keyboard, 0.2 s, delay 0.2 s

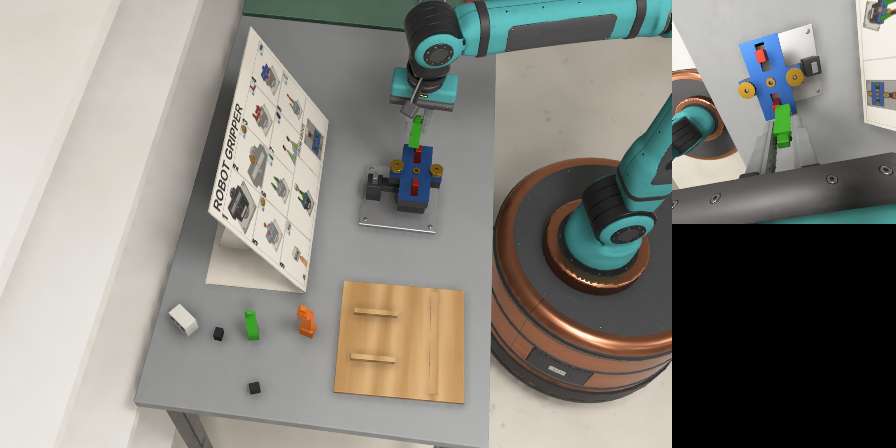R 167 1062 869, -1 100 0, -99 -1 16, 17. Camera 2082, 1 85 52, 100 -2 0

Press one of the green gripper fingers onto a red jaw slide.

> f1 x17
